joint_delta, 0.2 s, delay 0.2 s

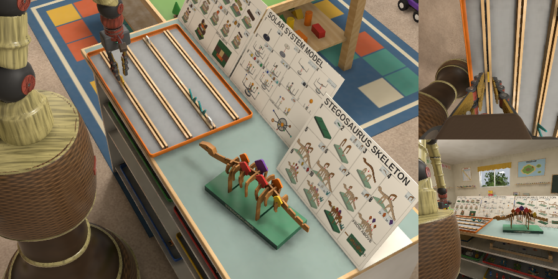R joints -59 18 41 99 -1 22 -53, 277 414 67, 0 -1 -100, 92 40 0, 20. Torso joints 249. Camera 462 -1217 1466, 5 67 -74, 100 -9 -1

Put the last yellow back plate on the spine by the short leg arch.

R500521510488499479501500
